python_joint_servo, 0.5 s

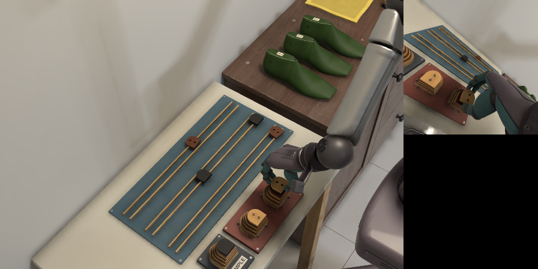R joints 48 69 57 143 33 -63 -64, 383 55 80, 2 0 -100, 100 0 2, 32, tips 16 24 124, 24 71 125, 6 71 125, -10 43 56, -22 41 51. Torso joints 757. Base. Camera 29 710 1211, 42 -46 -78, -79 -61 -6
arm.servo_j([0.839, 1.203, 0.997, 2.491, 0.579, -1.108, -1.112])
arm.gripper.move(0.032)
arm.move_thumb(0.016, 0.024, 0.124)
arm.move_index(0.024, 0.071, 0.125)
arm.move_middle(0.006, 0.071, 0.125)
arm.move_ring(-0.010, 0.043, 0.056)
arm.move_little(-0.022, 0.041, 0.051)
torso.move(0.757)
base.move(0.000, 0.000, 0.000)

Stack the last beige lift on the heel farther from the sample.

arm.servo_j([0.824, 1.241, 0.956, 2.477, 0.530, -1.122, -1.098])
arm.gripper.move(0.017)
arm.move_thumb(0.017, 0.040, 0.120)
arm.move_index(0.023, 0.062, 0.123)
arm.move_middle(0.006, 0.063, 0.123)
arm.move_ring(-0.011, 0.044, 0.055)
arm.move_little(-0.021, 0.041, 0.051)
